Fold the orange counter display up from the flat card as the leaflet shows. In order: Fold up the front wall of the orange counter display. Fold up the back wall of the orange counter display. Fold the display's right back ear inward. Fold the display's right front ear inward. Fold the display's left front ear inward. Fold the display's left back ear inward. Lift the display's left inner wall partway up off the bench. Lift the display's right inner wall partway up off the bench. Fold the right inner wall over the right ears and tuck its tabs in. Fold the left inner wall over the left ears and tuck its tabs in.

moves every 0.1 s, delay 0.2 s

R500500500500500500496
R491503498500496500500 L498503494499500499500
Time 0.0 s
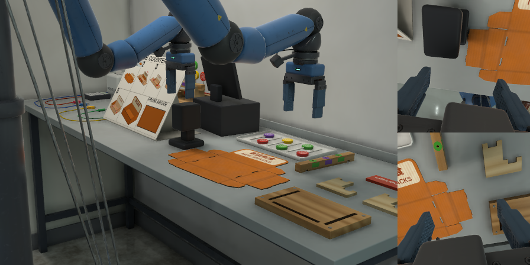C514 R567572586500600500557500418094e511521530 L485572652500600500557500418094e430538600

R477507495500489500500 L496508484497500497500
R464512493500483500500 L493512475496500496500
R456515492500480500500 L491514469495500495500
R451517490500477500500 L490517465495499494500
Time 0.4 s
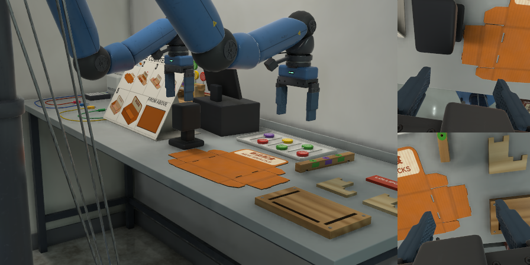C514 R558575585500600500569500428090e504527527 L483575646503600496557495418094e426541595

R447519489500475499500 L490519463494499493500
R444521489500473500500 L490520461493500493500
R443522489499472500500 L490521460493500493500
R443521489499473500500 L490521459493499493500
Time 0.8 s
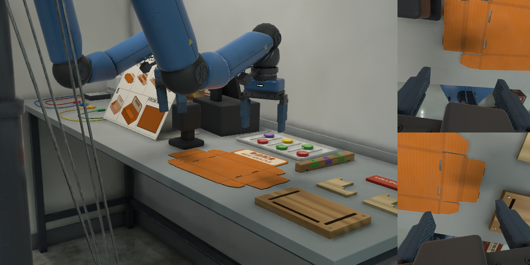C514 R535584580501600500591499459090e488538516 L479584630513598487556482419094e414544584

R444520489500473500500 L489520460494499493500
R447519490500474500500 L490519463494500493500
R450519490500477500500 L491518465494500494500
R457516492500480500500 L492516470495500495500
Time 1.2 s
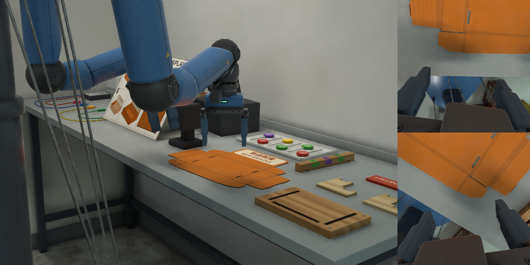C514 R510593575502600500600498500090e475543504 L474593612524595478554468422094e401545572

R464513493500482501500 L493513475495500495500
R477509496500488501500 L496509483
R491504499 L499504493499500499500
R498501500
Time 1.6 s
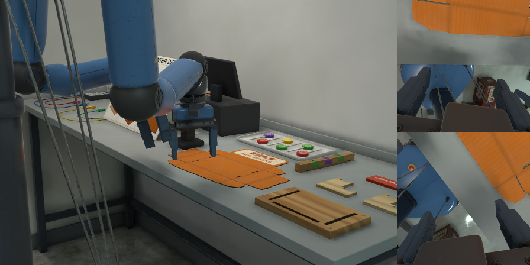C514 R494599572502600501597498526090e469545496 L471599601530591472552460425094e393544565

L500500501
hold
B502499503
B507495510
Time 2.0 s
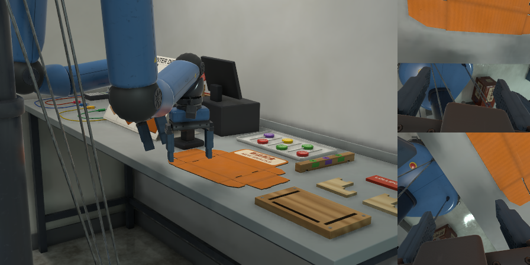C514 R494599573502600500596498526090e469545496 L471599601530591472552459425094e393544565

B515490520
B522486530
B528482539
B533479545
